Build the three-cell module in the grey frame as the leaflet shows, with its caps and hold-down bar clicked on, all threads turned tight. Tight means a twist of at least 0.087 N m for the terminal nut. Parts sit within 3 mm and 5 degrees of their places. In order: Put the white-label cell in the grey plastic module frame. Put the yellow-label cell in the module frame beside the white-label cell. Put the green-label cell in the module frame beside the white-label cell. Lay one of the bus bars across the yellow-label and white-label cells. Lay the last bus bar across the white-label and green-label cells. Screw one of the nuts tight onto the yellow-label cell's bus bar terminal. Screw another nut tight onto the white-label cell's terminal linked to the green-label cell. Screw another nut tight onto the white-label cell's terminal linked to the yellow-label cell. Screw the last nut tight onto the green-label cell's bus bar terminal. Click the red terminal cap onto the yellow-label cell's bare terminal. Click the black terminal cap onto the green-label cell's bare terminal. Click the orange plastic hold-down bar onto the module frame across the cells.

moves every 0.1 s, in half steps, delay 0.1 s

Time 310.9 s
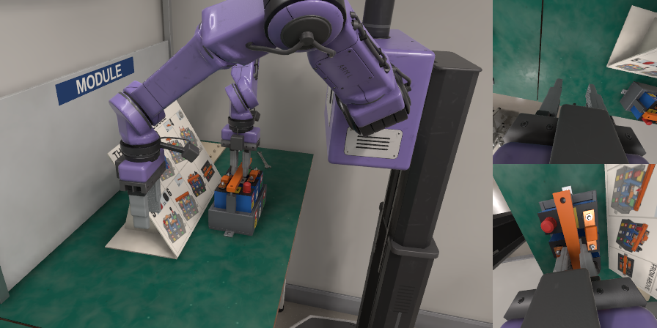C526 R499628494500600500403500525021e514517555 L454610412500600500519500598046e515509376

R500514500
R500514500
R500514500
R502512501
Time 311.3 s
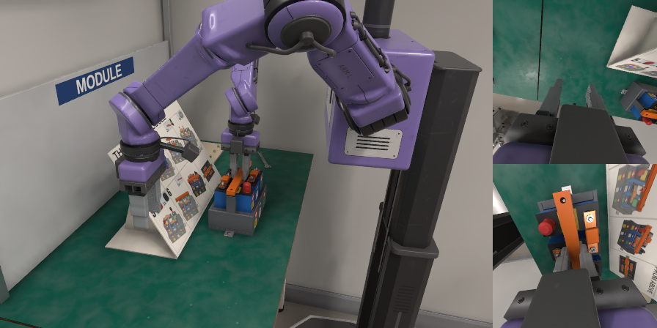C526 R499630494500600500403500525021e513518554 L454610412500600500519500598046e515509376

hold
R500500500
hold
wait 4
R500502500
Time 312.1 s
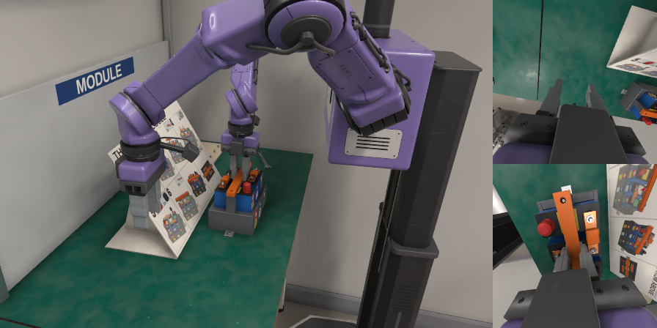C526 R499631494500600500403500525021e513518554 L454610412500600500519500598046e515509376

R500506500
R500512500
R500516500
R500520500
R500524500
R501528498
